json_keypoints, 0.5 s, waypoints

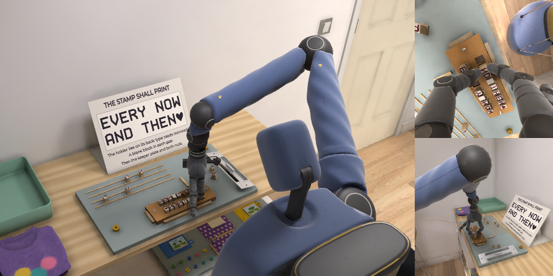R 600 -85 77, -2 0 -100, -88 47 2, 64, tips 0 -16 177, 15 15 178, -15 126 155. Base. Camera -498 650 1310, 66 -46 -60, -54 -84 6
{"arm": {"points": [602.9, -84.5, 197.2, 637.6, -104.7, 76.5, 563.3, -64.8, 77.9], "thumb": [0.0, -16.1, 176.7], "index": [15.2, 15.2, 177.9], "middle": [-15.2, 126.3, 155.5]}, "base": [0.0, 0.0, 0.000]}

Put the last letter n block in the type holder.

{"arm": {"points": [597.5, -85.0, 193.8, 631.6, -101.9, 74.8, 570.5, -69.0, 72.9], "thumb": [0.0, -10.0, 174.4], "index": [15.2, 4.9, 173.6], "middle": [-15.2, 126.5, 155.7]}, "base": [-0.1, 0.0, 0.000]}
